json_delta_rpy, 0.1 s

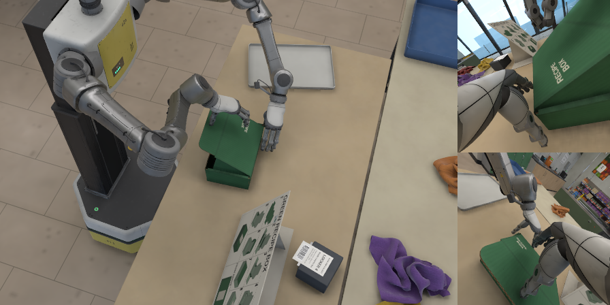R 515 8 200, 0 -1 -100, 90 44 0, 104, tips 9 -9 133, 25 109 136, 7 113 135, -12 113 131. L 637 88 56, -16 -17 -97, -35 93 -10, 104, tips 9 10 133, 25 -112 135, 7 -113 135, -11 -113 131. Base. Camera 905 -1062 1713, -19 52 -83, 94 35 1

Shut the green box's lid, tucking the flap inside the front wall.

{"right": {"position": {"x": -6.5, "y": -1.1, "z": -12.7}}}
